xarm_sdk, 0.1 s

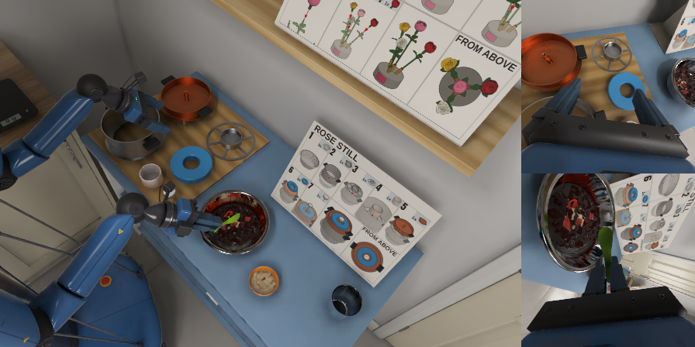R 513 -106 143, 80 -28 -52, 57 9 82, 13. L 488 273 188, 69 -7 -72, -10 -100 0, 94. Base. Camera 389 -522 1050, 28 47 -83, 90 -42 6
right.set_servo_cartesian([513.3, -106.4, 142.9, 122.6, 13.4, 79.3])
right.set_gripper_position(116)
left.set_servo_cartesian([487.9, 273.0, 187.9, 180.0, -44.0, -5.6])
left.set_gripper_position(850)
base.move(0.0, 0.0, 0.0)

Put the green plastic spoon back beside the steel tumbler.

right.set_servo_cartesian([513.9, -104.4, 145.0, 120.4, 20.7, 82.6])
right.set_gripper_position(0)
left.set_servo_cartesian([488.0, 273.0, 187.9, 180.0, -43.9, -5.6])
base.move(0.0, 0.1, 0.0)
